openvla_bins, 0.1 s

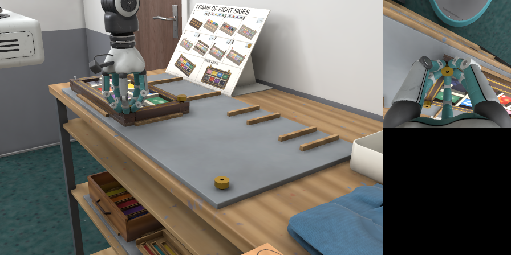R -163 -54 1010, 0 93 36, -7 -36 93, 20, tips 0 -18 146, 17 -6 147, 11 14 146, -9 15 146, -16 -5 146. Base. Camera 369, 0 -93 -36

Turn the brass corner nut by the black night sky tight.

128 128 128 128 139 132 7 128 128 128 128 128 128 128 129 129 128 128 128 128 127 129 128 128 128
